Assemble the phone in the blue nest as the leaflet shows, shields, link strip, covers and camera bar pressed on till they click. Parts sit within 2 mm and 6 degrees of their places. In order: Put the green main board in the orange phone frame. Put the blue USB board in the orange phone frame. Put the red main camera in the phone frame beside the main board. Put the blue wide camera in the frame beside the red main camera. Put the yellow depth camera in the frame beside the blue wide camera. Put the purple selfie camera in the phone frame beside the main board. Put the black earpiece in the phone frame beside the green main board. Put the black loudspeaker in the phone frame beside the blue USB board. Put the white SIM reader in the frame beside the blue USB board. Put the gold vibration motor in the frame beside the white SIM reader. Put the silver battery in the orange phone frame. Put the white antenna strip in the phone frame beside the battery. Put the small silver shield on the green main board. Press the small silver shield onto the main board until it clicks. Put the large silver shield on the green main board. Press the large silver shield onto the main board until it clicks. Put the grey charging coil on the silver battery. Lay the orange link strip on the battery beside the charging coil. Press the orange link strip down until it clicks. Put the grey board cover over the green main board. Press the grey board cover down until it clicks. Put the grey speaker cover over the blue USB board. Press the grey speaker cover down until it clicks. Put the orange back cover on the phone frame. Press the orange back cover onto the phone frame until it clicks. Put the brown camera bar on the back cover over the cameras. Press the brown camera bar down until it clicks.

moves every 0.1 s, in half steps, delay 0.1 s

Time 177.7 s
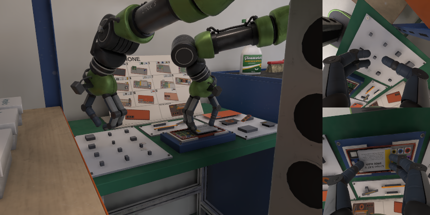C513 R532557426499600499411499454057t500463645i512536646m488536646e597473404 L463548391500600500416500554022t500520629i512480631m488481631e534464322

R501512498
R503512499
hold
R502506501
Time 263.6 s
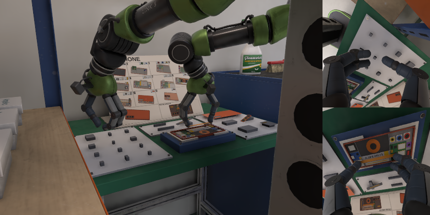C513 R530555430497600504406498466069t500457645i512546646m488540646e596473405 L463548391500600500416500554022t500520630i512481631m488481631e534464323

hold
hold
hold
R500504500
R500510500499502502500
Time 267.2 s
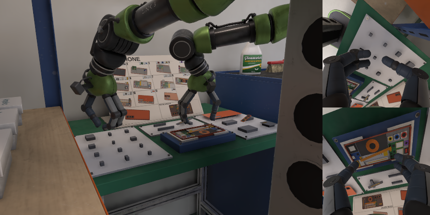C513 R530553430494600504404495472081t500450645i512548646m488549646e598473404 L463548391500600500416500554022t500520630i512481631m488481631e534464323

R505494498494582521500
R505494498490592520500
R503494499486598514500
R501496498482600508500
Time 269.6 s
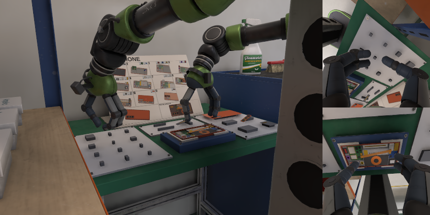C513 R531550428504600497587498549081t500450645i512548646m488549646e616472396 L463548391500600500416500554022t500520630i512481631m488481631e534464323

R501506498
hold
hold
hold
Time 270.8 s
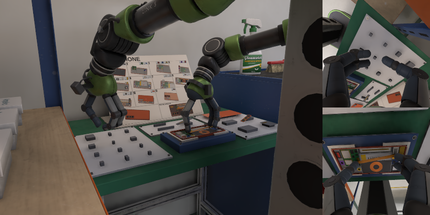C513 R532559428504600497586499551081t500450645i512548646m488549646e614473397 L463548391500600500416500554022t500520630i512481631m488481631e534464322

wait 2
Rt500505500i500494500m500494500
hold
Rt500505500
Rt500502500i500498500m500499500
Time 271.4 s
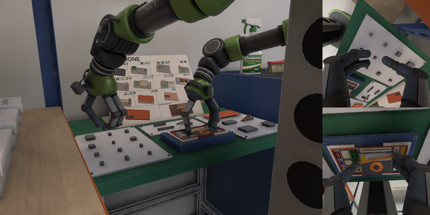C513 R532559428503600497586499551077t500452645i512547646m488545646e614473397 L463548391500600500416500554022t500520630i512481631m488481631e534464323

Rt500505500i500496500m500497500
Rt500507500i500494500m500495500
R500500500
R500494500
R500488500m500499500
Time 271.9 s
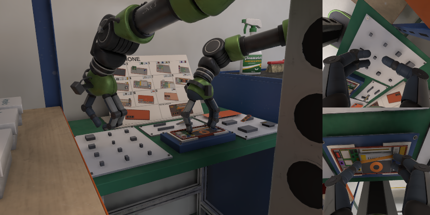C513 R532559428503600497586499551069t500456645i512545646m488540646e614473397 L463548391500600500416500554022t500520630i512481631m488481631e534464323

R500480500t500503500i500495500
R500474500t500502500m500501500
R501466498i500496500
R501466498t500501500m500502500
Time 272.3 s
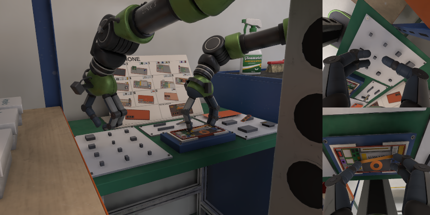C513 R532557428504600497586499551069t500457645i512545646m488539646e615473397 L463548391500600500416500554022t500520630i512481631m488481631e534464323

R500472500
R502482501t500502500m500501500
Rt500503500i500495500m500499500
Rt500504500
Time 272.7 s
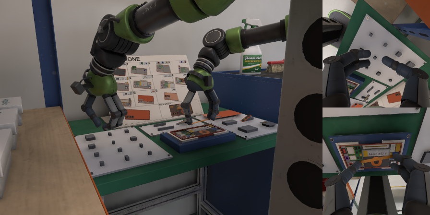C513 R531552428503600497586499551070t500456645i512545646m488540646e616472396 L463548391500600500416500554022t500520630i512481631m488481631e534464322

hold
hold
R499504497502508501500
R499510497502516501500t500503500
R500512496502522501500
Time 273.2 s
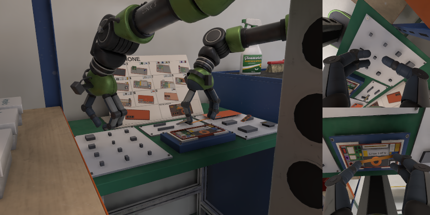C513 R532552428504600497586499550069t500457645i512545646m488540646e616472396 L463548391500600500416500554022t500520630i512481631m488481631e534464323

R499510497502520501500
R499510497502516501500
R499510497502512501500
R501514498502508501500
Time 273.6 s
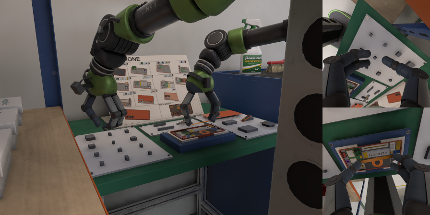C513 R531554428503600498592498540069t500457645i512545646m488540646e617472395 L463548391500600500416500554022t500520630i512481631m488481631e534464323

R501514498
R501512498
R500508500
hold
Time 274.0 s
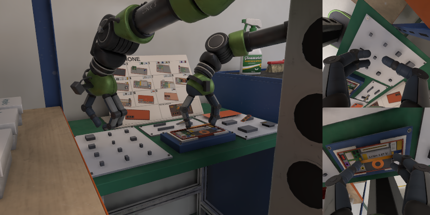C513 R531556428503600498593498537069t500457645i512545646m488540646e618472396 L463548391500600500416500554022t500520630i512481631m488481631e534464323

hold
hold
R501506498
R501512498497500501500
R500514500
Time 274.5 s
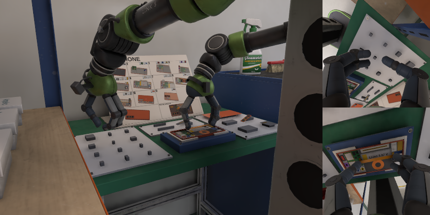C513 R531557428503600498593498537069t500457645i512545646m488540646e617472396 L463548391500600500416500554022t500520630i512481631m488481631e534464323

R500512500
R500508500
R501506498
hold
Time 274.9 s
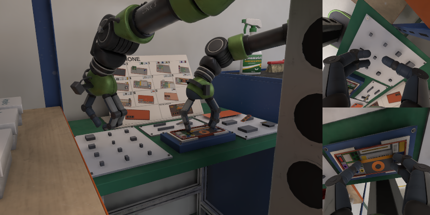C513 R531559428502600497593499537069t500457645i512546646m488540646e617472396 L463548391500600500416500554022t500520630i512481631m488481631e534464322

Rt500502500i500495500
hold
Rm500501500
Rt500501500
hold
Ri500496500
Rt500498500i500499500m500504500
Rt500494500i500502500m500507500
R500500500t500493500i500503500m500508500
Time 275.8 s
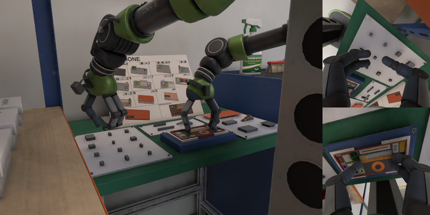C513 R531559427502600497593499537070t500457645i512546646m488542646e616472396 L463548391500600500416500554022t500520630i512481631m488481631e534464323

Rt500493500
Ri500503500
Rt500498500
Rt500501500i500501500
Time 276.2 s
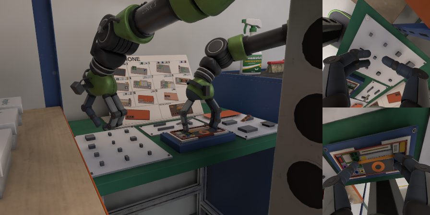C513 R531559428502600497593499537082t500449645i512549646m488548646e616472396 L463548391500600500416500554022t500520630i512481631m488481631e534464322

R500498500t500501500
R500494500
R500488500
R503480499
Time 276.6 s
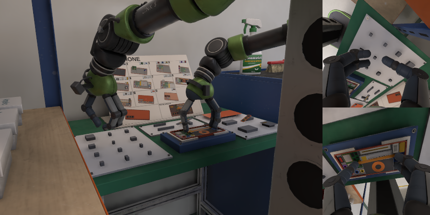C513 R531559428502600497593499537082t500450645i512549646m488548646e616472396 L463548391500600500416500554022t500520630i512481631m488481631e534464322

R503474499
R503474499
R500476500
R500484500
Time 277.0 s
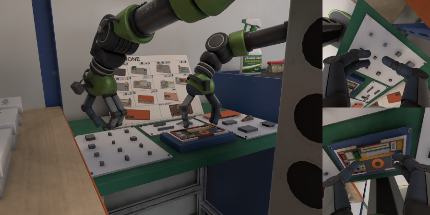C513 R531555427502600497593499537082t500450645i512549646m488548646e618472395 L463548391500600500416500554022t500520630i512481631m488481631e534464323

R500490500
hold
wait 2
R509500504503500499500
R520502510503500497500
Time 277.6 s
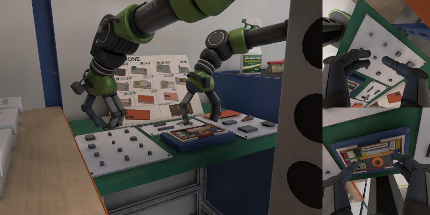C513 R531553428502600497593499537082t500450645i512549646m488548646e618472395 L463548391500600500416500554022t500520630i512481631m488481631e534464323

R532504516508500490500
R540506519510500485500
R538506518512500485500
R535506515509500486500
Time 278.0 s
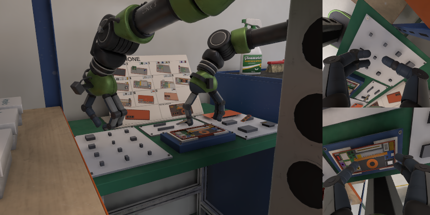C513 R535554430506600500593494537082t500450645i512549646m488549646e619472394 L463548391500600500416500554022t500520630i512481631m488481631e534464323

R533506515
R530506516505500493500
R524510511
R512514507
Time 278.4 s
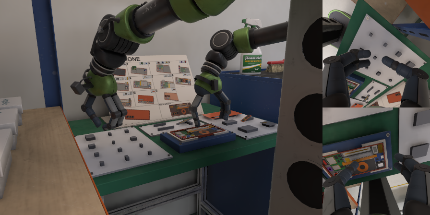C513 R541555433512599504592487536082t500450645i512549646m488549646e620471393 L463548391500600500416500554022t500520630i512481631m488481631e534464323

R506516502
R502514501
hold
hold
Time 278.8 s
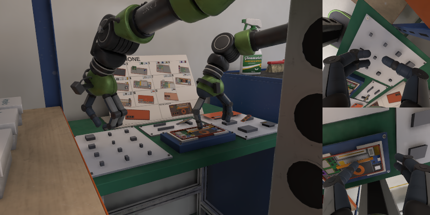C513 R543557434513599505592486536082t500450645i512549646m488549646e620471393 L463548391500600500416500554022t500520630i512481631m488481631e534464323

R503504497500504500500
R504504495501506498500
R504504495501506498500
hold
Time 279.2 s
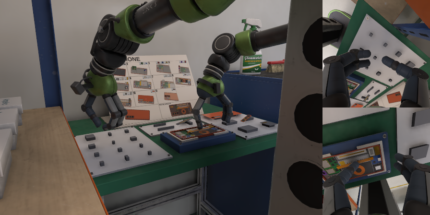C513 R543557433512599505593487535081t500451645i512549646m488549646e620471392 L463548391500600500416500554022t500520630i512481631m488481631e534464323

R503498497
R503490499
R501480498
R500472500
